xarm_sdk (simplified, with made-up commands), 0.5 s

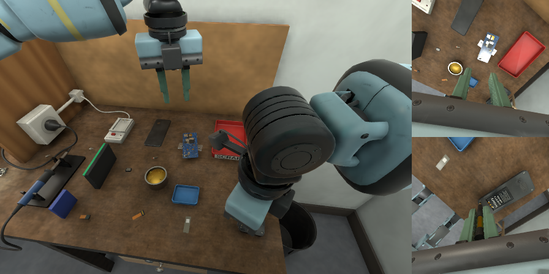R 376 -44 78, 0 1 -100, 89 -46 -1, 12. L 567 122 196, 0 0 -100, 35 -94 0, 32. Base. Head 8 45. Camera 236 11 411, 70 10 -71, 14 -99 0
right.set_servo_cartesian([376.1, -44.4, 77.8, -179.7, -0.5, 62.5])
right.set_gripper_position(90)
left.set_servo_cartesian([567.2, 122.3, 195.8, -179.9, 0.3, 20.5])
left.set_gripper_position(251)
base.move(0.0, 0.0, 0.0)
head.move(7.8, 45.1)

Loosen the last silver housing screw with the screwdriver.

right.set_servo_cartesian([376.3, -45.0, 86.9, -179.6, 0.2, 45.1])
right.set_gripper_position(0)
left.set_servo_cartesian([567.4, 122.2, 196.0, -180.0, 0.3, 20.6])
